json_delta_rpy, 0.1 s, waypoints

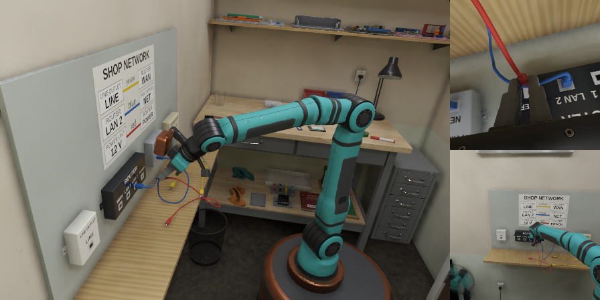R 701 270 152, 66 -3 -75, 4 100 -1, 11. Camera 411 1151 713, 9 -89 -44, -99 -13 7

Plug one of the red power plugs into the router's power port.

{"arm": {"position": {"x": -33.1, "y": 6.2, "z": 7.5}, "rotation": {"roll": 0.9, "pitch": 15.6, "yaw": 0.4}, "grip": 0.01}}
